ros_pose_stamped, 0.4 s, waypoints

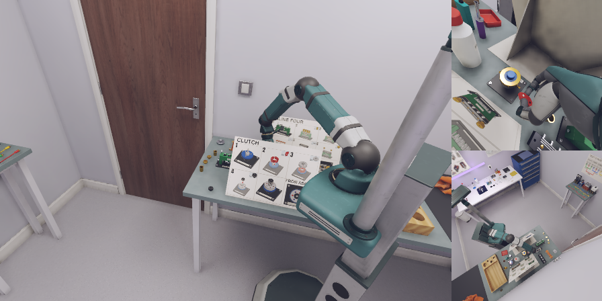R 514 -164 74, 0 -36 -93, -69 68 -26, 4, tips 19 32 107, 19 55 109, 7 45 62. Base. Camera -144 776 859, 62 -55 -55, -63 -77 6
pose: {position: {x: 0.5141, y: -0.1645, z: 0.0743}, orientation: {x: 0.366, y: -0.913, z: 0.169, w: 0.068}}
gripper: {position: 0.0036}
thumb: {thumb_x: 0.0186, thumb_y: 0.0316, thumb_z: 0.1068}
index: {index_x: 0.0188, index_y: 0.0555, index_z: 0.1085}
middle: {middle_x: 0.0067, middle_y: 0.0449, middle_z: 0.0623}
base: {forward: 0.0000, left: 0.0000, turn_left: 0.000}

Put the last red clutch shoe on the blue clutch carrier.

pose: {position: {x: 0.5072, y: -0.1827, z: 0.0949}, orientation: {x: 0.237, y: -0.941, z: 0.233, w: 0.063}}
gripper: {position: 0.0000}
thumb: {thumb_x: 0.0172, thumb_y: 0.0354, thumb_z: 0.1030}
index: {index_x: 0.0206, index_y: 0.0464, index_z: 0.1025}
middle: {middle_x: 0.0067, middle_y: 0.0450, middle_z: 0.0622}
base: {forward: 0.0007, left: 0.0000, turn_left: 0.000}
